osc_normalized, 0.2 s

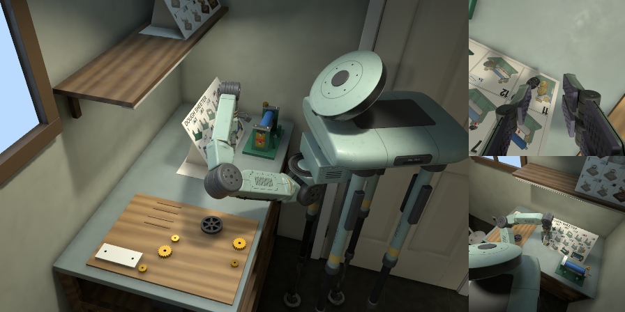R 476 -219 167, 0 0 -100, -3 100 0, 36. Base. Camera 653 1026 1082, -13 -78 -61, -99 14 3

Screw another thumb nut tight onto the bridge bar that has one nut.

[0.158, 0.244, -0.055, -0.004, 0.003, 0.174, 0.40, 0.000, 0.000, 0.000]
